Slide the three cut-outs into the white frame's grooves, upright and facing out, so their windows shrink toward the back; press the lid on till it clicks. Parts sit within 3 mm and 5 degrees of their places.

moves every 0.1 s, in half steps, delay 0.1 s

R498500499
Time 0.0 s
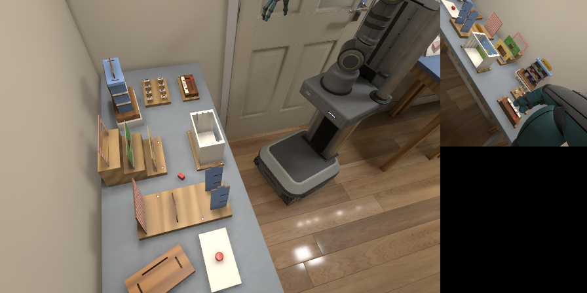C554 R561616498500600500413500450081t513490603i518589604m503590605e650577476

B502501499
B506505498
B512511496
B519516493
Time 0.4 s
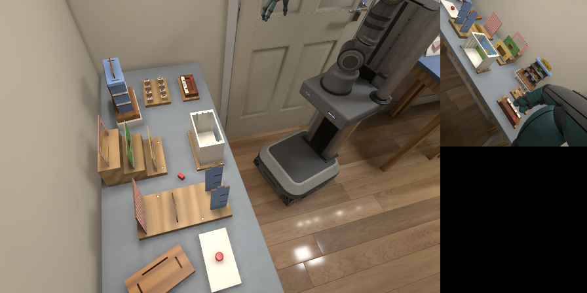C554 R561616497500600500413500451081t513490603i518589604m503590605e650577475

B526521491
B531525489
B536529487
B541533486
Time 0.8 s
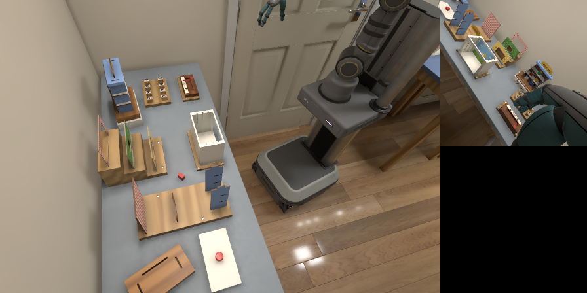C554 R556616485500600500412500453081t513490603i518589604m503590605e645577462

B545537485
B548539483
B551541481
B554543481
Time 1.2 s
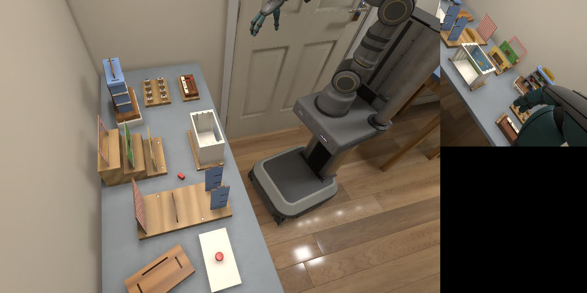C554 R546616466500600500410500457081t513490603i518589604m503590605e635577440

B556545481
B556545480
B556545480
B555544481
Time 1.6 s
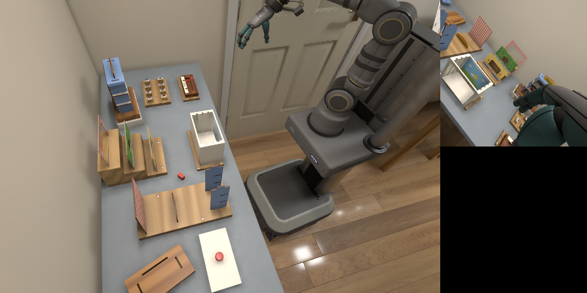C554 R534616444500600500407500463081t513490603i518589604m503590605e621577414

B554543481
B551541482
B548538483
B544535484
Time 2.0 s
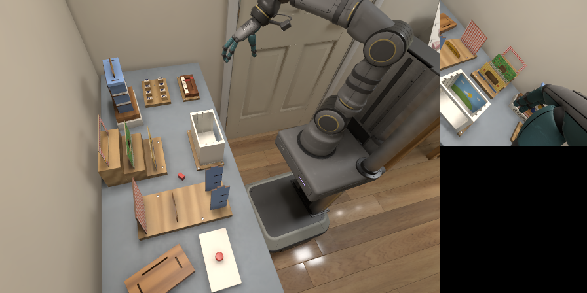C554 R521616424500600500405500468081t513490603i518589604m503590605e606577388

B540532486
B535529488
B530525490
B524520491
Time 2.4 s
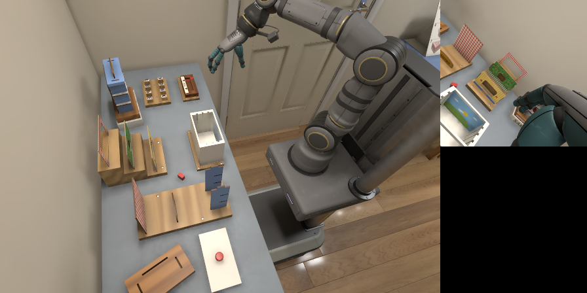C554 R510616410500600500404500472081t513490603i518589604m503590605e593577370

B518515493
B512509496
B505504498
hold
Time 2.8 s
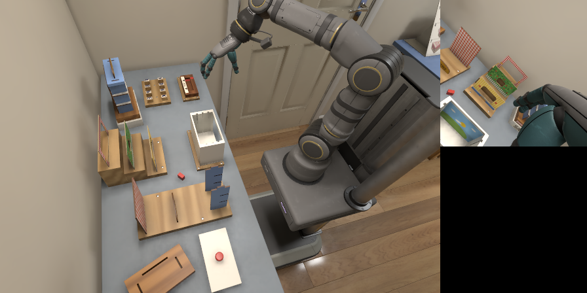C554 R506616404500600500404500474081t513490603i518589604m503590605e587577361

hold
hold
hold
R471508491t500504501i500496501m500496500
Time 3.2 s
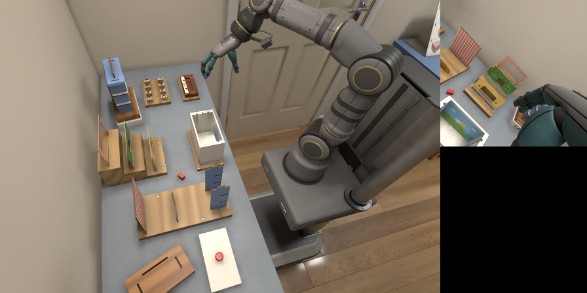C554 R506616405500600500404500474081t513490603i518589604m503590605e587577361

R443518481t500510501i500490501m500490500
R409528469499500502500t500511501i500488501m500488500
R387536460498500506500t500513500i500488500m500488500
R373538457499500508500t500511500i500489500m500488500
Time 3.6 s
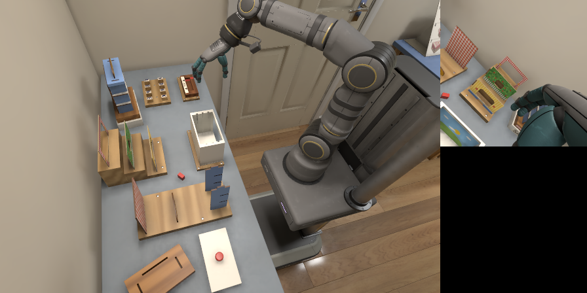C554 R497619402500600500404500474067t513499605i518578606m503580605e584577363

R365540454497500512500t500512500i500489500m500488500
R364540453497500514500t500513500i500489500m500488500
R364540453497500514500t500512500i500489500m500488500
R364540453496500516500t500511500i500488500m500488500
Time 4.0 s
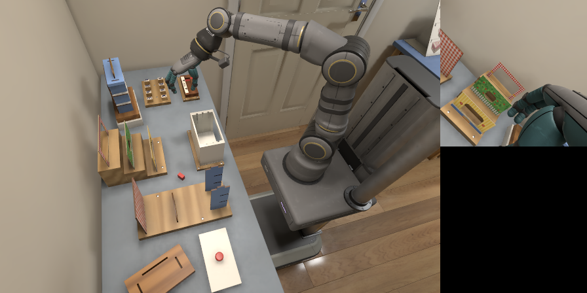C554 R475625394494600498404494473040t513513605i518565606m503566605e574578369

R364540451496500516500t500510500i500494500m500495500
R365540454496502516500t500503500i500494500m500495500
R365540454496500516500t500504500m500496500
R365542454498500516500t500502499i500496499m500497499
